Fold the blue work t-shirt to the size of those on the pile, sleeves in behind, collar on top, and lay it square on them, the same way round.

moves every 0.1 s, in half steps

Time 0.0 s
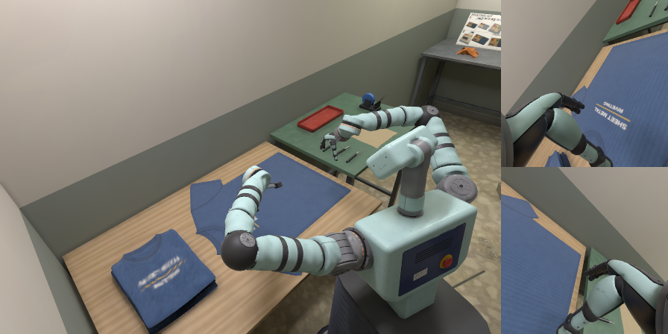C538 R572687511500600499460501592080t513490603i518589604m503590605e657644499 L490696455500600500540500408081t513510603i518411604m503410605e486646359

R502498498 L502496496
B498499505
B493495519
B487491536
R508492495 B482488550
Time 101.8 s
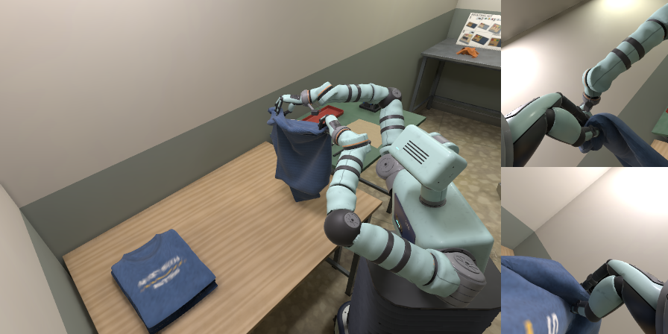C538 R521642528440579513423439517005t510520604i518537603m503539606e634639533 L558638487473565571524576439001t518472605i518457606m503461605e550645373

R539420535503508516500 L536418533510506505500e533456535
R541418535505508516500 L540416533510508505500
R542416533507508517500 L540414531510508503500
R542416531505508516500 L540416531510506503500
R538422529505508514500e507516509 L536422529510506503500
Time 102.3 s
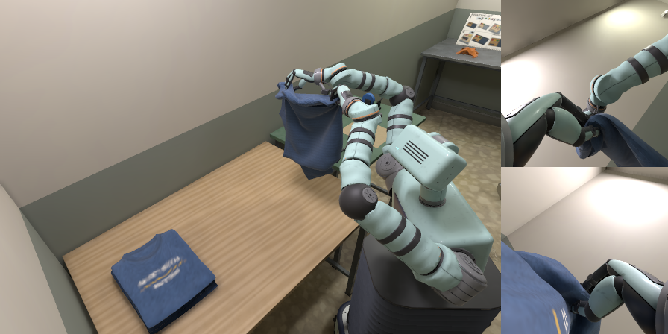C538 R531620538430569521434427520005t510520604i518537604m503539606e644636529 L569616497476559577518581444001t518472605i518457606m503461605e560633383

R525452518503506510500e497520516 L523450516
hold
R498496498
hold
hold
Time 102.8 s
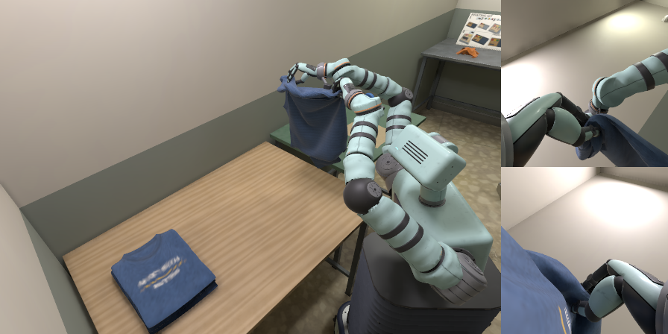C538 R533616540429567522437425521005t510520604i518537604m503539606e644639531 L570612499476557578517582445000t518472605i518457606m503461605e563631385

hold
hold
hold
L502496496
hold
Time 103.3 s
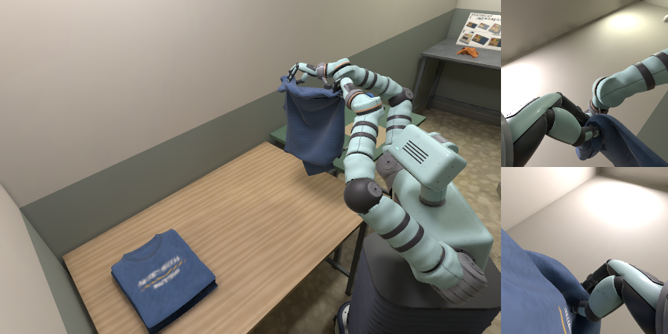C538 R533616540429567522437425521005t510520604i518537604m503539606e644639530 L570612499476557578517582445000t518472605i518457606m503461605e563631385

hold
hold
hold
hold
hold
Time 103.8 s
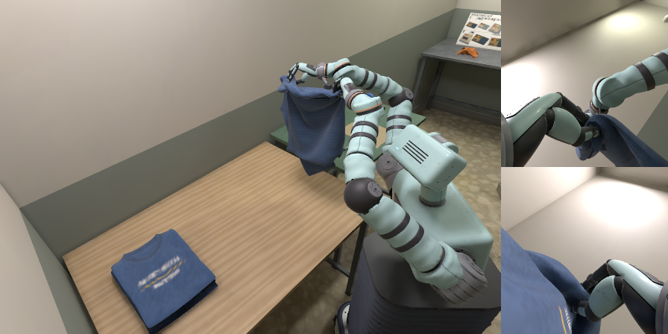C538 R533616540429567522437425521005t510520604i518537604m503539606e644639530 L570612499476557578517582445000t518472605i518457606m503461605e563631385

hold
hold
hold
hold
hold
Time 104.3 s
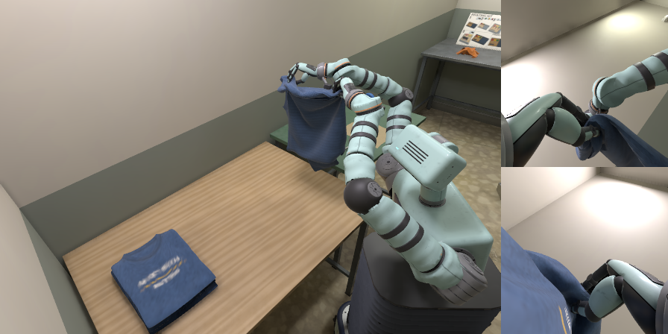C538 R533616540429567522437425521005t510520604i518537604m503539606e644639530 L570612499476557578517582445000t518472605i518457606m503461605e563631385

hold
hold
hold
hold
hold
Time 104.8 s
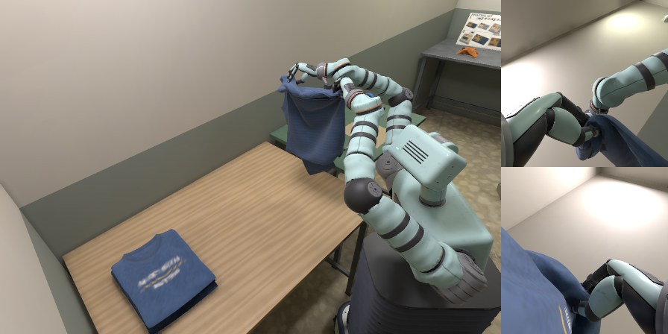C538 R533616540429567522437425521005t509520604i518537603m503539606e644639530 L570612499476557578517582445001t518472605i518457606m503461605e563631385

hold
hold
hold
hold
hold
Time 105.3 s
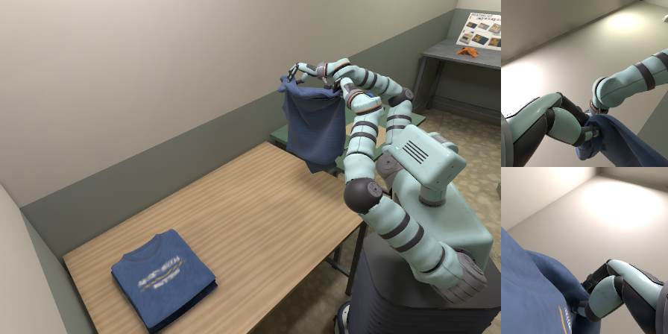C538 R533616540429567522437425521005t509520604i518537603m503539606e644639530 L570612499476557578517582445001t518472605i518457606m503461605e563631385

hold
hold
hold
hold
hold
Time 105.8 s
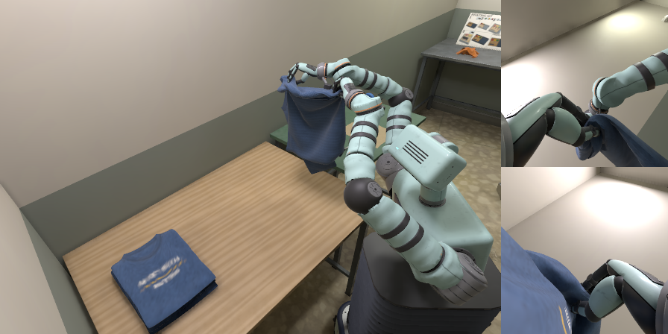C538 R533616540429567522437425521005t509520604i518537603m503539606e644639530 L570612499476557578517582445001t518472605i518457606m503461605e563631385

hold
hold
hold
R496520494502500498500 L501524492
R491544491502500496500 L499554490
R491556491 L499562492
